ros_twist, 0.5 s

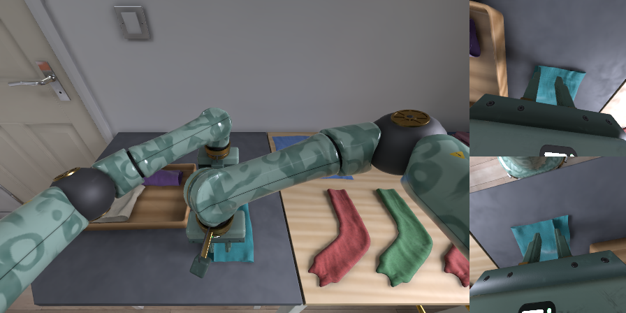R 382 35 44, 2 0 -100, -1 100 0, 27. L 585 44 43, 0 -1 -100, -1 -100 1, 30. Base. Head 0 42. Camera 193 0 500, 74 0 -67, 0 -100 0

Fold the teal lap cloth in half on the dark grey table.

right_twist: {linear: {x: -0.011, y: 0.029, z: -0.017}, angular: {x: 0.00, y: 0.01, z: 0.02}}
right_gripper: {position: 0.024}
left_twist: {linear: {x: -0.004, y: 0.034, z: -0.015}, angular: {x: 0.00, y: 0.00, z: 0.00}}
left_gripper: {position: 0.027}
cmd_vel: {linear: {x: 0.000, y: 0.000}, angular: {z: 0.000}}
head: {pan: 0.00, tilt: 0.00}
